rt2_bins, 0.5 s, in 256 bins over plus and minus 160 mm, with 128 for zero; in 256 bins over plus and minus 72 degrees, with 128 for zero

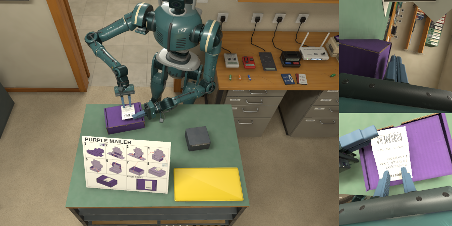R 484 -129 971, 40 27 -88, 57 -82 0, 26. L 545 -50 977, 72 -69 -7, 5 -5 100, 0. Base. Camera 1327 443 2269, -55 -20 -81, -37 93 2

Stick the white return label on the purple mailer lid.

0 128 128 120 128 128 128 194 128 128 128 128 128 128 255 128 128 128
